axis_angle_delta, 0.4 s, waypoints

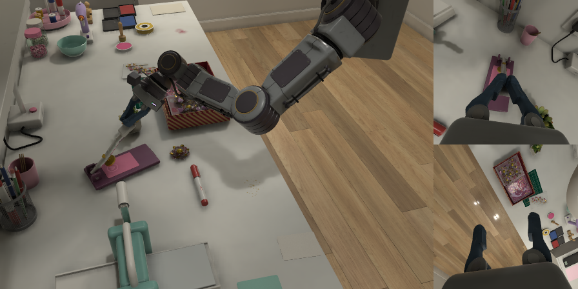R 333 -142 489, 11 19 -98, 96 22 15, 72. L 531 288 148, 56 56 -62, 71 -70 0, 0. Base. Camera 151 1044 775, 15 -74 -66, -98 -20 0

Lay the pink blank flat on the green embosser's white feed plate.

right position: 0.0 0.0 0.0
left position: 0.2 0.3 4.2; rotation: 0.84 -0.54 -0.01 1.0; gripper: 0.0
